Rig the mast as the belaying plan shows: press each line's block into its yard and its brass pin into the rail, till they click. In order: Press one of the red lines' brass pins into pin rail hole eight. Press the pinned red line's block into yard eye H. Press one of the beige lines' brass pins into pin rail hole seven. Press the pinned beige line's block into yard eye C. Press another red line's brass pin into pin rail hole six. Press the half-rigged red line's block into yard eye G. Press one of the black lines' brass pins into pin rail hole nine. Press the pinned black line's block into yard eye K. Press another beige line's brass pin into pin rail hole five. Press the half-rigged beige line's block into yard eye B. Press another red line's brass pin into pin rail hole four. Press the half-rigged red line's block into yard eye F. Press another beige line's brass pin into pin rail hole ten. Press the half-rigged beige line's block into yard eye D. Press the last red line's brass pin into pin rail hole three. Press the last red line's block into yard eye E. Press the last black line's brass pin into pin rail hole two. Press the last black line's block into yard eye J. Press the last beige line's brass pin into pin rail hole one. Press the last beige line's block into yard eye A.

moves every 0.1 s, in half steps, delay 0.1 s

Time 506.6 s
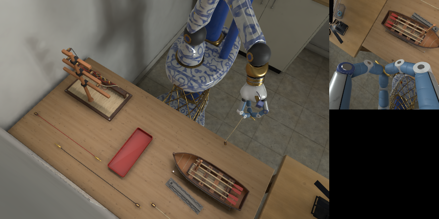C562 R591690350513588455420536547006t500489632i510505632m490505632e554618453

R475452516496502504500i493499495
R485468511498502504500
R492484505
hold
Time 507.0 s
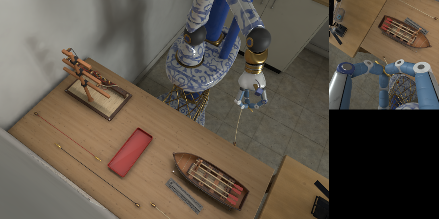C562 R587682353511588453419535547006t500489632i510505631m490505632e551618457

Rt500500501
Ri492498495
hold
hold
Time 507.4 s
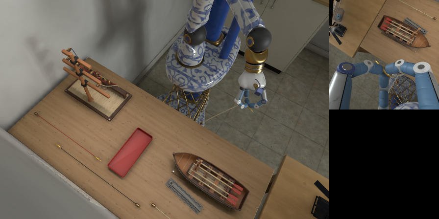C562 R587682353511588453419535548007t500489632i510505632m490505632e551618457

hold
B499499500
B495495500
B488489500
